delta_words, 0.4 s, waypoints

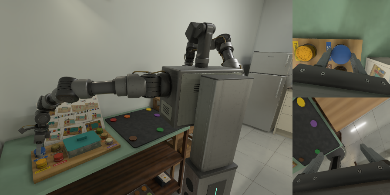R 379 223 1309, 0 100 0, 95 0 31, 110. L -611 562 725, -20 97 -10, -46 0 89, 56. Base. Camera 1402, 1 30 95, 100 -3 0

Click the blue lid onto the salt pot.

R left 1 tipaway 0 L down 1 tipright 1 open 10 B500500501
